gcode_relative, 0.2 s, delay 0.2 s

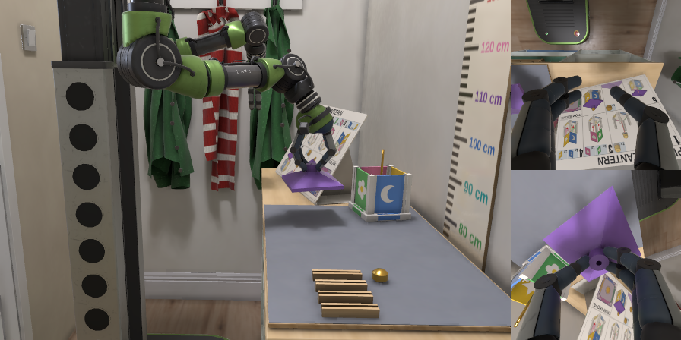R 418 -29 157, 3 14 -99, -94 33 2, 16, tips 0 -15 144, 12 19 146, -12 18 146. L 272 304 280, 1 0 -100, 9 100 0, 41, tips 0 30 145, 12 -28 147, -12 -28 146. Base. Camera 277 -1116 395, 0 97 -23, 100 1 1

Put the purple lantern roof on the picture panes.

T1 G91 G1 X38.3 Y9.2 Z25.5 A0.0 B0.0 C0.0 S1.3
T2 G91 G1 X0.0 Y0.0 Z0.0 A0.0 B0.0 C0.0 S40.7
